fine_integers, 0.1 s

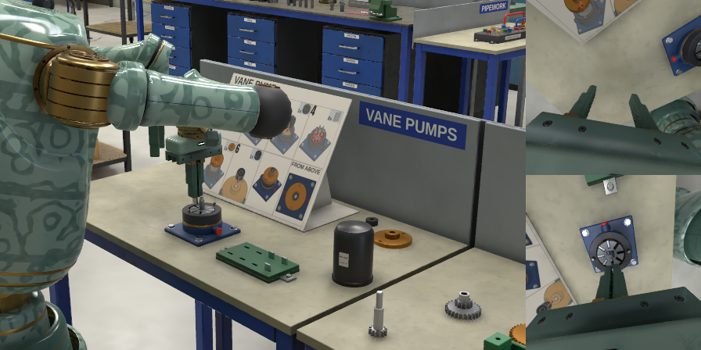R 425 27 86, 0 0 -100, -98 -20 0, 2. L 428 221 131, 0 0 -100, -55 -84 0, 60. Base. Camera -284 -1441 659, 48 82 -31, 86 -51 0
42506,2696,8606,24340,-19842,54,239,42791,22094,13095,30070,-8966,-10,5968,0,0,0

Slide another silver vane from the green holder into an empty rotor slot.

42547,2589,8395,24357,-19846,60,39,42791,22098,13097,30070,-8963,-8,5968,2,-6,0
